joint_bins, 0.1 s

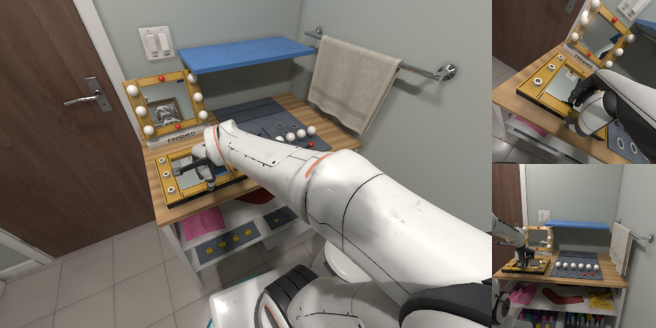R joints -11 -22 136 -10 32 -4, 485 104 59, 2 3 -100, 99 14 3, 37, tips 21 37 176, 34 96 178, 9 96 177, -14 59 81, -31 59 73. Torso joints 335. Base. Head -20 45. Camera 17 129 584, 67 -24 -71, -34 -94 0

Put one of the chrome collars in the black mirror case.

130 128 125 123 134 133 73 128 128 128 128 128 128 128 128 128 128 128 128 129 127 132 128 128 128 128 128 128
